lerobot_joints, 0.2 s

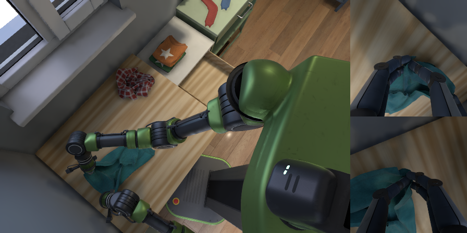R joints -17 29 65 38 -96 56, 635 23 842, 31 16 -94, 71 -69 11, 0, tips 0 -6 145, 12 4 147, -12 5 147. L joints -21 -11 116 -24 -65 -153, 463 137 852, 11 8 -99, 99 9 12, 0, tips 0 7 145, 12 -4 146, -12 -5 147. Torso joints 646. Base. Camera 235 4 1918, 3 -28 -96, -98 -20 3
{"right_j1.pos": -16.6, "right_j2.pos": 28.8, "right_j3.pos": 64.9, "right_j4.pos": 37.6, "right_j5.pos": -95.8, "right_j6.pos": 56.1, "right_grip.pos": 0, "right_thumb_x.pos": 0.0, "right_thumb_y.pos": -5.7, "right_thumb_z.pos": 145.4, "right_index_x.pos": 11.5, "right_index_y.pos": 4.3, "right_index_z.pos": 146.9, "right_middle_x.pos": -11.5, "right_middle_y.pos": 4.7, "right_middle_z.pos": 147.3, "left_j1.pos": -20.8, "left_j2.pos": -10.9, "left_j3.pos": 116.2, "left_j4.pos": -24.3, "left_j5.pos": -64.6, "left_j6.pos": -152.8, "left_grip.pos": 0, "left_thumb_x.pos": 0.0, "left_thumb_y.pos": 6.5, "left_thumb_z.pos": 144.6, "left_index_x.pos": 11.5, "left_index_y.pos": -4.4, "left_index_z.pos": 146.3, "left_middle_x.pos": -11.5, "left_middle_y.pos": -5.0, "left_middle_z.pos": 146.5, "t1.pos": 645.5, "forward.pos": 0.0, "left.pos": 0.0, "turn_left.pos": 0.0}

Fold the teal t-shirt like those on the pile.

{"right_j1.pos": -16.1, "right_j2.pos": 28.0, "right_j3.pos": 66.8, "right_j4.pos": 38.0, "right_j5.pos": -95.9, "right_j6.pos": 57.5, "right_grip.pos": 0, "right_thumb_x.pos": 0.0, "right_thumb_y.pos": 20.9, "right_thumb_z.pos": 129.1, "right_index_x.pos": 11.5, "right_index_y.pos": -16.8, "right_index_z.pos": 135.5, "right_middle_x.pos": -11.5, "right_middle_y.pos": -17.2, "right_middle_z.pos": 135.3, "left_j1.pos": -21.0, "left_j2.pos": -10.3, "left_j3.pos": 116.3, "left_j4.pos": -24.3, "left_j5.pos": -65.2, "left_j6.pos": -153.4, "left_grip.pos": 0, "left_thumb_x.pos": 0.0, "left_thumb_y.pos": -18.8, "left_thumb_z.pos": 129.3, "left_index_x.pos": 11.5, "left_index_y.pos": 15.5, "left_index_z.pos": 135.7, "left_middle_x.pos": -11.5, "left_middle_y.pos": 15.5, "left_middle_z.pos": 135.1, "t1.pos": 645.5, "forward.pos": 0.0, "left.pos": 0.0, "turn_left.pos": 0.0}
